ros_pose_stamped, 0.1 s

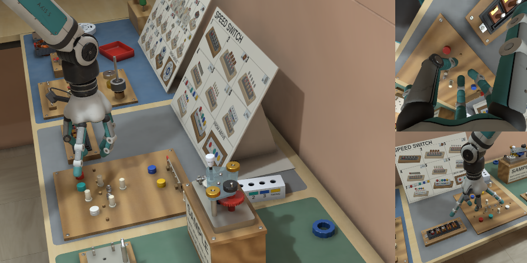R 519 269 873, 0 1 -100, 98 -21 0, 31, tips 0 -24 147, 111 -36 131, 14 19 147, -14 19 147, -112 -37 129. Camera 334 -1027 1642, 28 82 -50, 93 -35 -6
pose: {position: {x: 0.5189, y: 0.2686, z: 0.8725}, orientation: {x: -0.776, y: -0.630, z: -0.004, w: 0.002}}
gripper: {position: 0.0310}
thumb: {thumb_x: 0.0000, thumb_y: -0.0236, thumb_z: 0.1467}
index: {index_x: 0.1114, index_y: -0.0361, index_z: 0.1306}
middle: {middle_x: 0.0136, middle_y: 0.0187, middle_z: 0.1472}
ring: {ring_x: -0.0141, ring_y: 0.0191, ring_z: 0.1470}
little: {little_x: -0.1123, little_y: -0.0366, little_z: 0.1292}

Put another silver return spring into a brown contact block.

pose: {position: {x: 0.5218, y: 0.2139, z: 0.8685}, orientation: {x: -0.793, y: -0.610, z: 0.001, w: 0.001}}
gripper: {position: 0.0306}
thumb: {thumb_x: 0.0000, thumb_y: -0.0231, thumb_z: 0.1468}
index: {index_x: 0.1134, index_y: -0.0366, index_z: 0.1285}
middle: {middle_x: 0.0136, middle_y: 0.0185, middle_z: 0.1473}
ring: {ring_x: -0.0137, ring_y: 0.0197, ring_z: 0.1471}
little: {little_x: -0.1120, little_y: -0.0367, little_z: 0.1298}
